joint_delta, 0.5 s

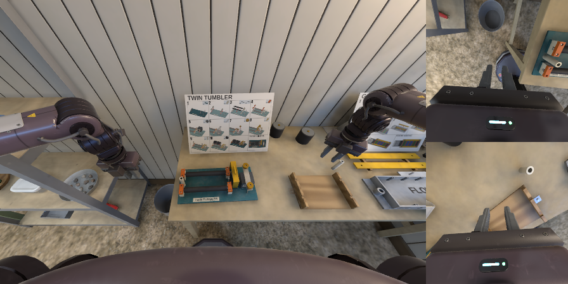R joints 121 68 -135 83 -75 13 -43, 471 -492 124, 0 0 -100, -58 -82 0, 30. L joints 123 70 -128 124 -78 5 -36, 380 300 136, 0 -1 -100, 5 -100 1, 20. Torso joints 771. Base. Head 0 50. Camera 132 -1 627, 64 0 -77, 0 -100 0

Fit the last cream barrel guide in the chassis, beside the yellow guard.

R400449516243512581378500 B500500500 E500500
